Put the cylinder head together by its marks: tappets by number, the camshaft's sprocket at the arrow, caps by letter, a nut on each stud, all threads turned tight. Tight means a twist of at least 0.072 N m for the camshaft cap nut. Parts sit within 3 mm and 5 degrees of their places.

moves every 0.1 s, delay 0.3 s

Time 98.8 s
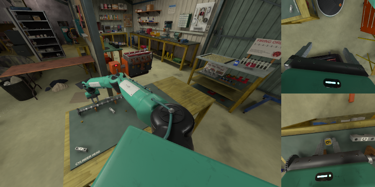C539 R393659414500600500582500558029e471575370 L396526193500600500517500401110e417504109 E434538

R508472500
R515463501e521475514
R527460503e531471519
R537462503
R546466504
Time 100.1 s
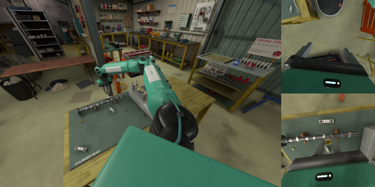C539 R429629418500600500582500558029e514554385 L396524193500600500517500401110e417504109 E434538

R554492506e546508494
R555492505e546508491
R554493505
R555495505
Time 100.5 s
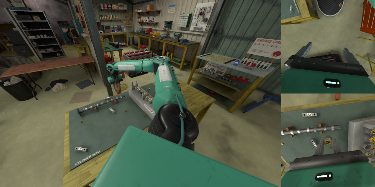C539 R451625420500600500582500558029e536555384 L395525193500600500517500401110e417504109 E434538

R555497505
R554500505
R553502505
R548506505
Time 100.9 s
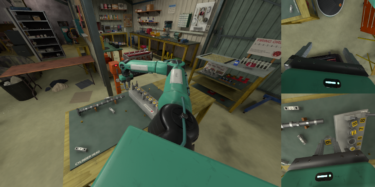C539 R474623423500600500582500558029e556560380 L395525193500600500517500401110e417504109 E434538

R540510503
R528516502e517508489
R516518501
R506514500
